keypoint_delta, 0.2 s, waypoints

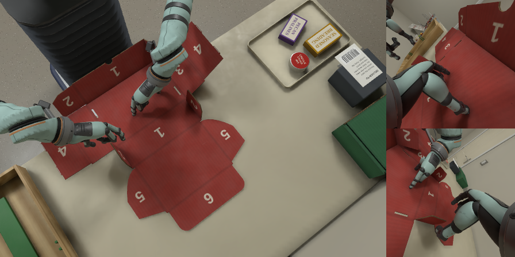R -209 848 218, 20 97 -16, 96 -17 20, 43, tips 15 3 101, 12 80 103, 5 37 62. L -130 954 362, -1 100 -1, 70 1 72, 59, tips 13 11 102, 13 -86 105, 5 -37 62. Base. Camera 966, 1 96 29, 100 -1 0

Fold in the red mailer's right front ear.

R501501499482503496516497503t499487502i501508501m500500501 L500511500492498491513500513t498495501i501512502m500500500 B500500500
